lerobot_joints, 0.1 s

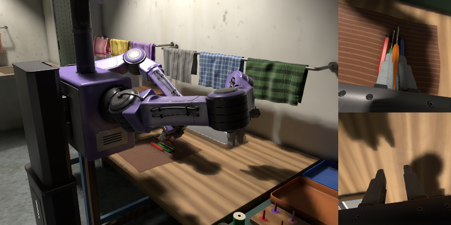R joints 123 72 59 115 -49 -104 -17, 450 -325 102, 0 0 -100, -100 1 0, 34. L joints 109 -22 64 81 -16 -133 51, 340 -47 53, 3 68 -73, 100 -1 3, 12. Torso joints 663. Base. Camera -330 -939 536, 58 75 -32, 79 -62 -1
{"right_j1.pos": 123.2, "right_j2.pos": 72.3, "right_j3.pos": 58.6, "right_j4.pos": 114.9, "right_j5.pos": -48.5, "right_j6.pos": -104.3, "right_j7.pos": -17.3, "right_grip.pos": 37, "left_j1.pos": 109.2, "left_j2.pos": -21.8, "left_j3.pos": 64.2, "left_j4.pos": 81.2, "left_j5.pos": -15.9, "left_j6.pos": -132.9, "left_j7.pos": 51.4, "left_grip.pos": 12, "t1.pos": 663.4, "forward.pos": 0.0, "left.pos": 0.0, "turn_left.pos": 0.0}

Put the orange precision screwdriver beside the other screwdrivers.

{"right_j1.pos": 123.1, "right_j2.pos": 72.3, "right_j3.pos": 58.6, "right_j4.pos": 114.8, "right_j5.pos": -48.6, "right_j6.pos": -104.3, "right_j7.pos": -17.3, "right_grip.pos": 37, "left_j1.pos": 109.1, "left_j2.pos": -21.9, "left_j3.pos": 64.1, "left_j4.pos": 80.8, "left_j5.pos": -15.6, "left_j6.pos": -133.1, "left_j7.pos": 51.7, "left_grip.pos": 10, "t1.pos": 663.4, "forward.pos": -0.1, "left.pos": 0.0, "turn_left.pos": 0.0}
